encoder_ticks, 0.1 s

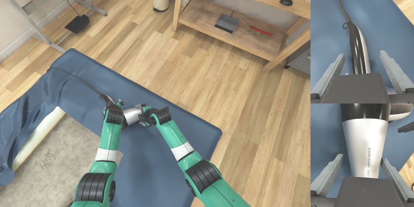R joints -20 32 51 17 -54 -87, 486 36 118, 38 38 -84, 89 8 44, 80. L joints -11 36 42 -24 -49 46, 560 167 128, 56 20 -80, 40 -92 5, 75. Torso joints 379. Base. Head -10 69. Camera 255 -10 840, 36 -6 -93, -17 -98 0
1822,2412,2625,2237,1437,1063,80,1923,2463,2531,1776,1490,2575,75,379,0,0,2048,1934,2830

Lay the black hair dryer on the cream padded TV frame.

1826,2282,2860,2223,1438,1091,80,1919,2332,2788,1808,1449,2518,75,379,0,0,2048,1933,2830
